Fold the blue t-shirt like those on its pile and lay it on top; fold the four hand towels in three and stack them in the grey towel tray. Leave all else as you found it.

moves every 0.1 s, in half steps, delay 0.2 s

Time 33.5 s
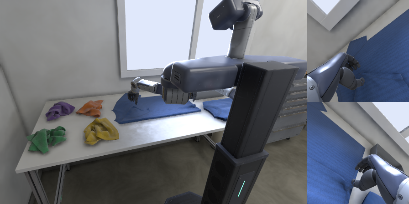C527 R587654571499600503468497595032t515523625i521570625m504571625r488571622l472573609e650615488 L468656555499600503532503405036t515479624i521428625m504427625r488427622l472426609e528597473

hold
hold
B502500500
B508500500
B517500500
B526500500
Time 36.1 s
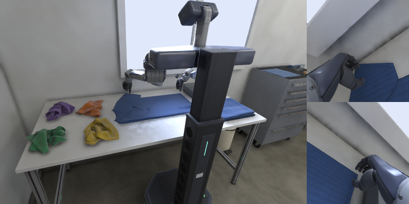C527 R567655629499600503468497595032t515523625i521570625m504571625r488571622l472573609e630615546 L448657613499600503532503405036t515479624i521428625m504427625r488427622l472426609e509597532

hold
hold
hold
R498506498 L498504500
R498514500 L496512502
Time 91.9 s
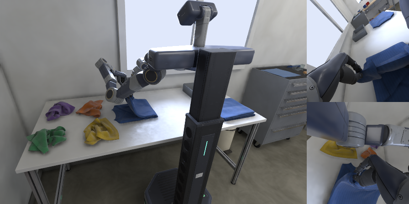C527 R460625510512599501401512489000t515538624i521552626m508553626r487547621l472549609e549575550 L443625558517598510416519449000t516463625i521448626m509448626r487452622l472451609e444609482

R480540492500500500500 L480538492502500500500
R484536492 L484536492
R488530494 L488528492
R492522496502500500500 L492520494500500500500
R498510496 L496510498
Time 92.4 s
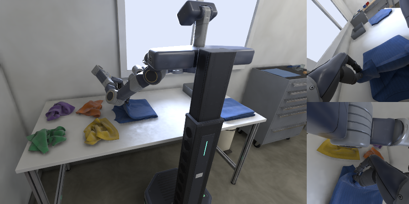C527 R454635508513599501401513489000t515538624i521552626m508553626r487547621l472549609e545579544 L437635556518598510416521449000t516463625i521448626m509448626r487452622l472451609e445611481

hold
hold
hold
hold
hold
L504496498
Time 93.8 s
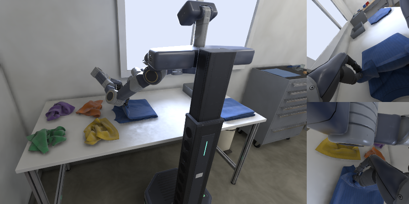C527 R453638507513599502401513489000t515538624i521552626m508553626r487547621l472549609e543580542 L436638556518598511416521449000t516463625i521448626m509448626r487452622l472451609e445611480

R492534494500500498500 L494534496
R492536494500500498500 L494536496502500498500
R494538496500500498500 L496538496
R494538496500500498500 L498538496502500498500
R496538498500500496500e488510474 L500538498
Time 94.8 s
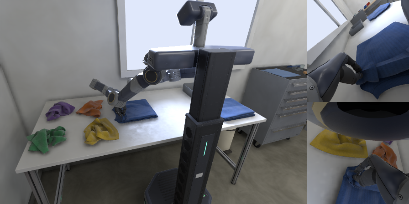C527 R448658506519598502402519489000t515538624i521552626m508553626r487547621l472549609e538588530 L433658555521597513417525449000t516463625i521448626m509448626r487452622l472451609e447614481

R502510498 L504508498
L504502498
hold
hold
hold
hold
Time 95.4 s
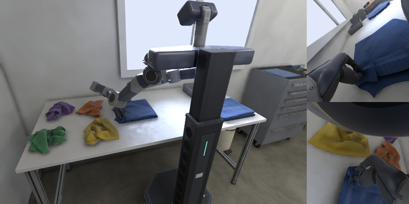C527 R448661506519598501402520490000t515538624i521552626m508553626r487547621l472549609e537589528 L433661555521597513417525449000t516463625i521448626m509448626r487452622l472451609e448614481

L502498500500500498500
hold
Lt506456474i497526487
R506500500t504530484i499484492m497492495r499506501l498506501 L504498498500500502500t504467483i498515493m496508495r500495501l498494501
R508500500500500504500t501503497i500507499m497509499r499515501l497519502 L504498498498500504500t501495496i500494499m496491499r500485501l498480502
R508500500500500506500t500479501i499519500m498519500r498529500l499527500 L504500500498500506500t500519500i501475501m498481500r498469501l500473500
R506500500500500506500t500472502i499522500m498524500r501522500l502525498 L506500500498500506500t501526501i502475499m498477500r500477500
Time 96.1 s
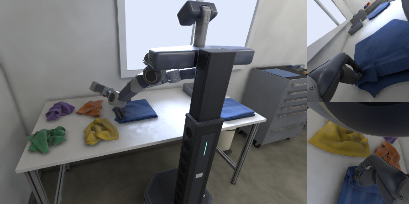C527 R448661506519598502402519489000t515539623i522553626m506554626r487551622l471553610e538589530 L433661555521597513417524449001t514462624i519447626m506446626r487448623l471447610e448614481

R506498500500500504500t500471501i499521499m498520499r502511499 L506498500498500504500t500525501i501480498m499481500r501489498
R506498500500500504500t500486499i500510499m498515498r502507499l502506499 L504498500496500504500t500510500i500493499m499491500r502495498l501493499
R506500498500500506500t500498500m500504500 L504498500496500504500
R506500500500500506500t500503500m501498501 L504498500498500504500t500499500i500501500
R506498500500500506500t500505500m501501501r500499500l500499500 L506498500498500504500i500501500
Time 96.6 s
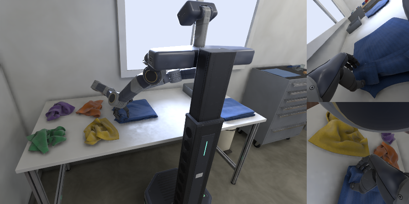C527 R449661506514599501402514490056t515510624i521579625m503583624r488578621l472582609e541590533 L433662555517598509416519449052t515487624i521420625m504421625r488422622l472420610e448615481

R506498500t500511499i500496500m501500500r500497500l500497500 L506498498498500506500
R504500500500500502500t501517498i500492499m500498499 L504498498
Rt501515498i500492499m500496499r500497500l500497500
Rt500507499i500495500m500496500r500496500l500496500
R504498498t500501500m500497500r500495500l500495500
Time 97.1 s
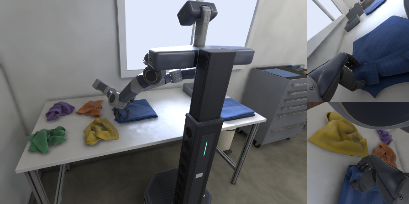C527 R450662506511599501401511490037t516525623i521574625m504581625r488577621l472579609e542591535 L434662555513599508416515448050t515486624i521421625m504421626r488420621l472418609e448615481

Rt499497501r500496500l500496500
Rm500498500r500496500l500497500
Rt500497501l500498500
Rt500498501l500498500
Rr500499500
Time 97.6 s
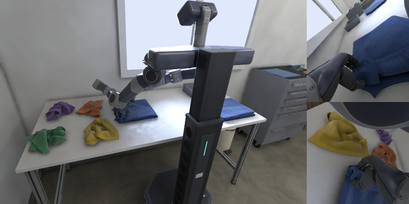C527 R450662506511599501401511489032t515527623i521571625m504577625r488571621l472573609e542591535 L434662556513599508416516448050t515486624i521421625m504421626r488420621l472418609e448615481

R500498498500500502500t500499500 L500498498500498500500
R494500496500500504500r500499500l500499500 L494500494498496502500
R486500494500500506500 L486502490496494506500
R478500490498500510500 L476500486494492508500
R470502490498500512500t500499500 L470500482494490510500
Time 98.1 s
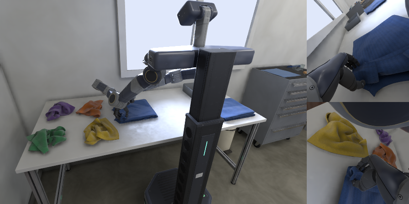C527 R448662506508600501401508489034t515525624i521571625m504576625r488569621l472571609e542591534 L432662555511599507417513446050t515486624i521421625m504421626r488420621l472418609e448615480

R466502489498500516500i500501500 L466500481492488512500
R462498487498500518500 L462500479490486512500
R456498485498500522500t500496501i500503501m500498501r500503500l500504500 L456498479490488512500
R456500485498500524500t500490501i500508501m500503501r500511500l501510500 L456498481490488514500e482480494
R466500487498500522500t500489500 L466498485490488514500
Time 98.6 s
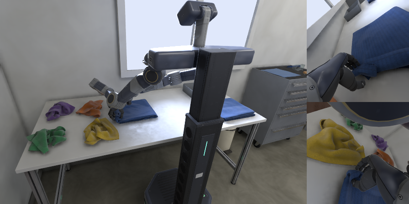C527 R436662502493600499401493489036t515522624i521572625m504576625r488569621l472572609e539594527 L421662549501600500423500437050t515486624i521421625m504420626r488420621l472418609e446613477

R480492490498500520500t501492500l500506500 L480492486492490512500
R494476494t501495500 L494476488494492506500
R504462498t501499500e500482520 L502460492498492502500
R508450498t500502500e500474526 L504450494500492500500
R508446498t500503500e500474524 L506448494502494500500
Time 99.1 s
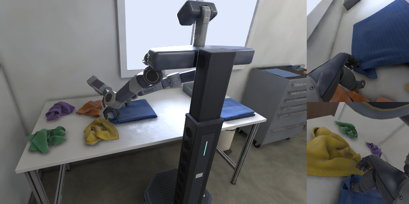C527 R430658500480598498403480489053t515511625i521579626m504579626r488580621l472581609e539594527 L415658546493600493429490430050t515486624i521421625m504420626r488420621l472418609e444612474

R510450498500502496500 L508452496502496498500
R514456500500502492500 L510456498502496496500
R518458502502502492500 L512458500504496496500
R522458502502502494500 L516458502504496498500
R526458502500502494500 L522460504504494498500
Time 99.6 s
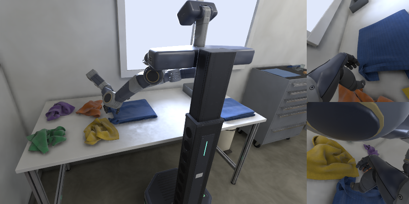C527 R433646501484599499402484491050t515514625i521579626m504579626r488580621l472581609e539587533 L416645545496600495433493426050t515486624i521421625m504421626r488420621l472418609e443610472

R530462504500502492500 L526460506504494496500
R532462505500502492500 L528462506504496496500
R534464505500502492500e508474524 L530464508504496496500
R534466507500502494500 L532466507
R532470507502502494500 L530470508502496498500
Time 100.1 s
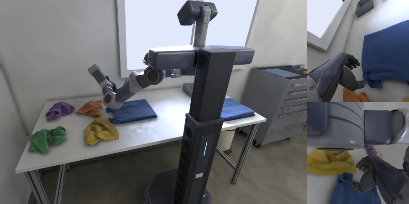C527 R441635502491600499401491493050t515514625i521579626m504579626r488580621l472581609e542581540 L423635547499600498436498423050t515486624i521421625m504421626r488420621l472418609e443611472

R528478506502502494500 L524478506502496498500
R522486502 L518486504502498498500
R512492500 L510492500
R504496500
hold
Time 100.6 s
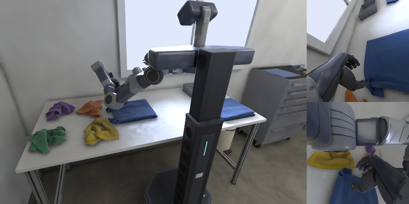C527 R447630504494600500400494494050t515514625i521579626m504579626r488580621l472581609e545578544 L428630549500600500438500422050t515486624i521421625m504421626r488420621l472418609e444612472

hold
R522498504500502500500t500496500i500505500m500506500r500505500l500504500 L504498500500498500500t500505500i500495500m500495500r500495500l501497500
R542496509
R562496517500504498500l500504500e541502541 L506496500500496500500l500497500
R578498521e551496549 L508494500500494502500l500497500
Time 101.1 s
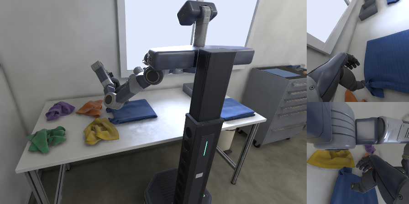C527 R451630505494600500400494495057t515511625i521583626m504583626r488583621l472585609e547579548 L428630549501600500439500421057t515489624i521417625m504417626r488416621l473416609e444612472

R588496525500504498500 L510496500500494502500l500498500
R594496526500506498500 L512496502500494500500
R596498526498506496500e571504545 L514496504500492500500e500502496
R594498526498504496500e573498541 L516496504500492500500
R594498528500504496500e577498537 L518496502500494500500
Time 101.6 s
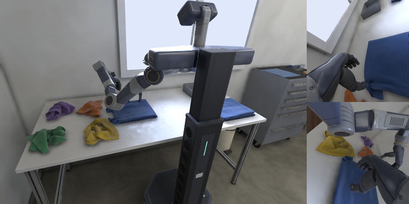C527 R474629512496600500400496500059t515510625i521584626m504585626r488584621l472587609e565579561 L431629550500600500444500417060t515491624i521416625m504416626r488415621l473413609e445614471

R594498528500504498500e578502529 L520496504502494500500
R592498529500506498500e584502527 L522498506502494500500
R592498529500506496500e584498521 L524498506500494500500
R592498527500504496500e590496517 L526498506500494500500
R590500527500504496500e594498510 L526498506500492500500
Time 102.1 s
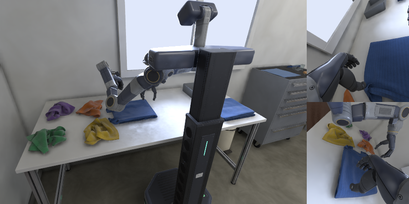C527 R499629521498600500400498505059t515510625i521584626m504585626r488584621l472587609e588579570 L436629552500600500449500414060t515491624i521416625m504416626r488415621l473413609e447616471

R590500529500506498500e600496502 L526498508500492502500
R590498529500506498500 L528496508500494502500
R588498529500504498500 L530498508500492500500
R589500531500506498500 L530498508500490500500
R591502537500508498500e621476464 L532498507500488500500
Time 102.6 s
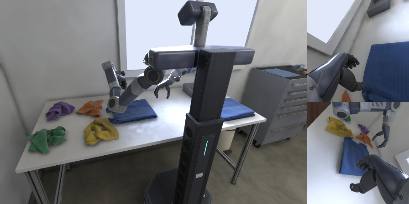C527 R524629529499600500400499509059t515510625i521584626m504585626r488584621l472587609e617578570 L443629554500600500455500411060t515491624i521416625m504416626r488415621l473413609e450618471

R591500543500508498500 L538500509500488500500
R591500551500508498500 L544500511500488500500
R589502557500510500500 L548500513500486500500
R589502563500510500500 L552500515500486500500
R589502567500510498500 L556500515500488500500
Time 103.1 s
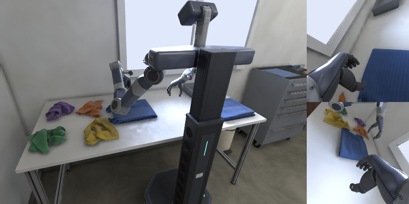C527 R548629542500600500402500517059t515510625i521584626m504585626r488584621l472587609e651572554 L453629557500600500466500406060t515491624i521416625m504416626r488415621l473413609e454622473

R585502573500510498500e567464417 L560502515500488500500
R581502575500508500500e549476425 L560502517502486500500e514508514
R577502575502508500500 L564504519502486500500
R573502575502508500500 L566502519500488500500
R569502573500508500500 L568502519500488500500
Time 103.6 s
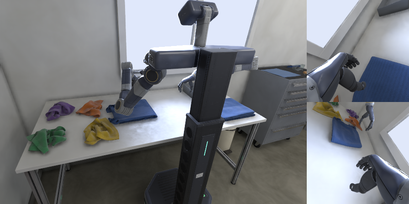C527 R571630562500600500404500526059t515510625i521584626m504585626r488584621l472587609e669565531 L470630563500600500479500402060t515491624i521416625m504416626r488415621l473413609e458625477

R565504573500508498500e508514482 L570504519500486500500
R557502571500508498500e502508496 L572502519500486500500
R551502569500508500500e498508504 L572502521500486500500
R543502565502508500500e494514510 L572502521502486500500
R535504561502510498500e492512516 L572502521502488500500
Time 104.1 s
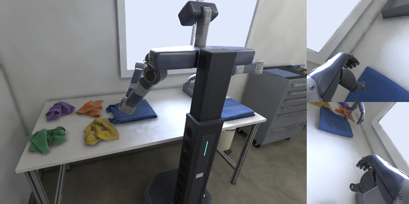C527 R588631583499600499406500534059t515510625i521584626m504585626r488584621l472587609e671569526 L489631569499600499492499400060t515491624i521416625m504416626r488415621l473413609e462626486

R529504558500510498500e490506522 L574502521500486498500
R525502554500508500500 L574504521500482498500
R521502554502508500500 L576504523500480500500
R519502554502508500500 L580504523500480500500
R517504556500508498500 L584504523502480500500e541476559
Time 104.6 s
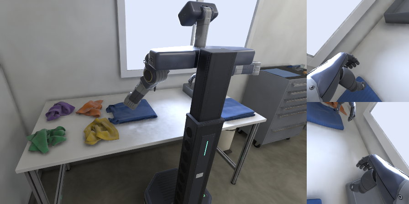C527 R596632599500600499409500542059t515510625i521584626m504585626r488584621l472587609e669572531 L510632576500600499507499400060t515491624i521416625m504416626r488415621l473413609e469623500

R515504556500508500500 L586502525502480500500
R511504554502508500500 L588504527500480498500
R509504554502508500500e477504536 L592506527500480498500
R505504554502508498500e475498538 L594504526502480500500
R501504554500508498500e471500540 L596504528502482500500
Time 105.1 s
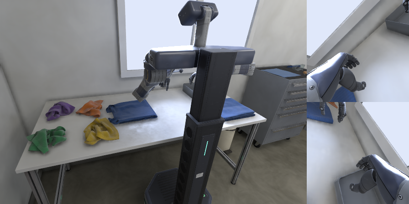C527 R600634615499600499412500548059t515510625i521584626m504585626r488584621l472587609e664574539 L535634584500600499526499403060t515491624i521416625m504416626r488415621l473413609e484616516

R497504550500506500500e469508539 L592504527500482498500
R495502544502506500500e471508534 L584502525500482498500
R493502534502506500500e476504526 L568502519502486500500
R492500524 L548502511502492500500
R494498510 L524500504502496500500
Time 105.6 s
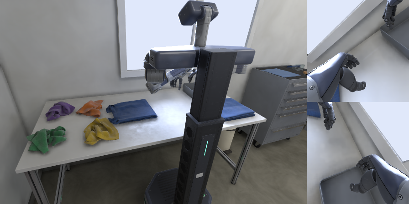C527 R600635629500600499416500554059t515510625i521584626m504585626r488584621l472587609e656575548 L559635591499600499542499409060t515491624i521416625m504416626r488415621l473413609e506607527

R496498500 L506498500
hold
hold
hold
hold
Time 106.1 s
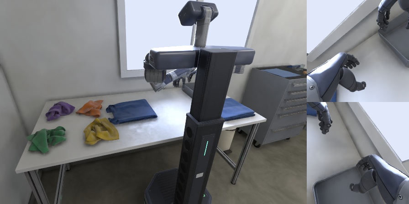C527 R599635631500600500416500554059t515510625i521584626m504585626r488584621l472587609e655575549 L562635592499600500544500410060t515491624i521416625m504416626r488415621l473413609e509605527

L496500496
R498498496
L496500496
hold
hold
hold
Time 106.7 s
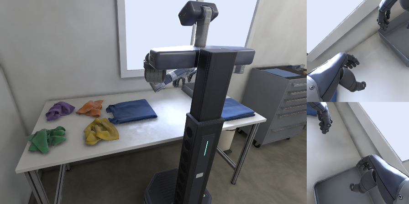C527 R599635631500600500416500554059t515510625i521584626m504585626r488584621l472587609e655575549 L561635592499600500544500410060t515491624i521416625m504416626r488415621l473413609e509606527

B500500502
B498498507
B495496516
B492493525
B490491534
B487488542
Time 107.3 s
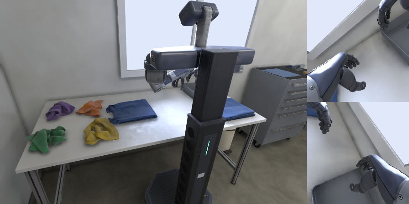C527 R594635631500600500413500550059t515510625i521584626m504585626r488584621l472587609e653575552 L557636591499600500548500412060t515491624i521416625m504416626r488415621l473413609e508606524

B485486550
B484484556
B482483562
R498498498 B481481568
B480480573
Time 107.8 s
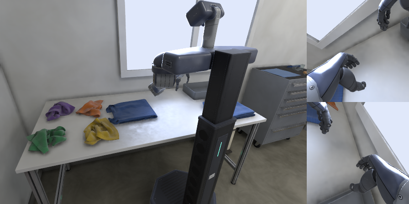C527 R570635630500600500405500532059t515510625i521584626m504585626r488584621l472587609e644575564 L543635583499600500564500423060t515491624i521416625m504416626r488415621l473413609e507606508

B479479576
B477478578
B477477579
B477477580
B478478580
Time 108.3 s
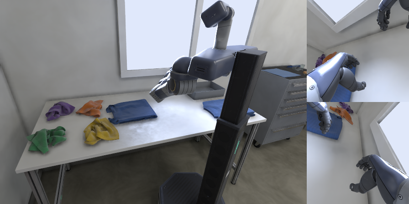C527 R536635620500600500400500503059t515510625i521584626m504585626r488584621l472587609e626575579 L523635567500600500583500445060t515491624i521416625m504416626r488415621l473413609e512606484

B478478578
B479479575
B479480572
B481481568
B482483562
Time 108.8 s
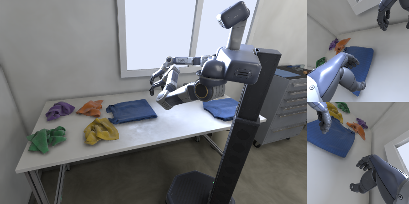C527 R507635600500600500403500474059t515510625i521584626m504585626r488584621l472587609e604575587 L510635546500600500596500472060t515491624i521416625m504416626r488415621l473413609e523606463

B484485556
B485487549
B488488542
B490491534
B493493525
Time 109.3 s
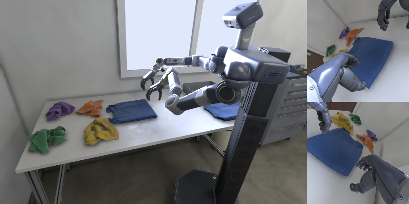C527 R490635581500600500411500455059t515510625i521584626m504585626r488584621l472587609e588575589 L504635529500600500600500492060t515491624i521416625m504416626r488415621l473413609e534606451

B495496516
B498498507
hold
hold
hold
